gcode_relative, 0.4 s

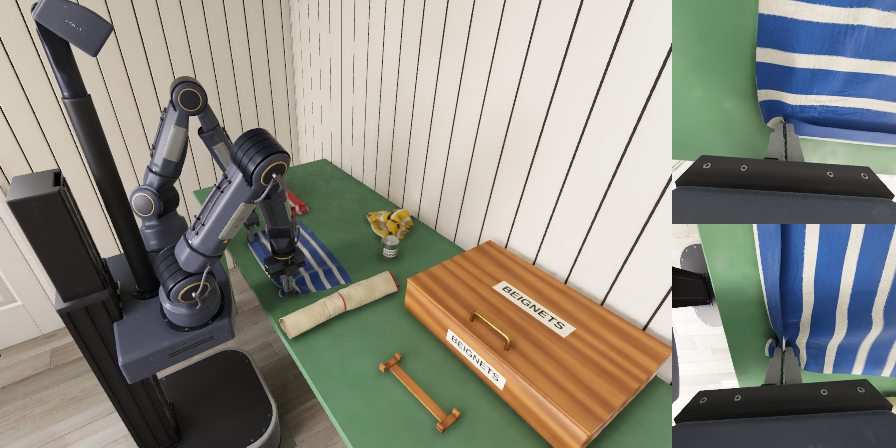R 328 -146 24, 0 0 -100, 100 2 0, 3. L 327 163 24, 0 0 -100, 0 -100 0, 3. Base. Camera 22 -934 794, 44 71 -55, 85 -53 -1

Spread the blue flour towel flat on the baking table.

T1 G91 G1 X-11.9 Y-0.1 Z-4.1 A0.0 B-0.1 C-0.4 S4.1
T2 G91 G1 X-12.4 Y0.2 Z-4.8 A0.0 B0.0 C0.0 S3.4
